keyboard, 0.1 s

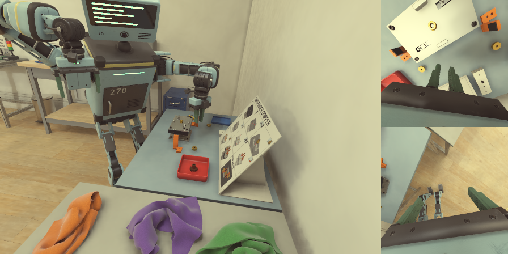R -395 237 720, 0 100 0, -79 0 -61, 110. L 70 415 921, 0 100 0, 77 0 63, 20. Base. Camera 531, 3 45 89, 100 -7 0

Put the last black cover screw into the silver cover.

L> d15 f5 w13 q9
